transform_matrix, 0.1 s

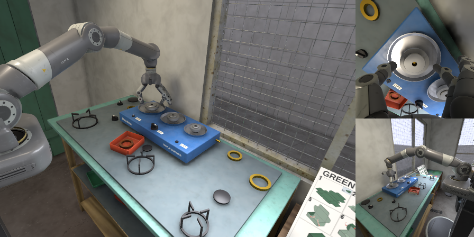R 751 280 1001, 1 -1 -100, 79 -62 1, 94, tips 0 -59 176, 30 109 168, 0 58 178, -30 109 169. Base. Camera 125 -688 1515, 57 66 -48, 77 -63 5
matrix: 0.619 0.785 0.012 0.751 0.785 -0.619 -0.008 0.280 0.001 0.014 -1.000 1.001; gripper: 0.094; thumb: 0.000 -0.059 0.176; index: 0.030 0.109 0.168; middle: 0.000 0.058 0.178; ring: -0.030 0.109 0.169
base: 0.000 0.000 0.000

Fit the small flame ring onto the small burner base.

matrix: 0.619 0.786 0.010 0.751 0.786 -0.619 -0.009 0.280 -0.001 0.014 -1.000 1.009; gripper: 0.098; thumb: 0.000 -0.062 0.176; index: 0.030 0.122 0.159; middle: 0.000 0.060 0.178; ring: -0.030 0.122 0.159
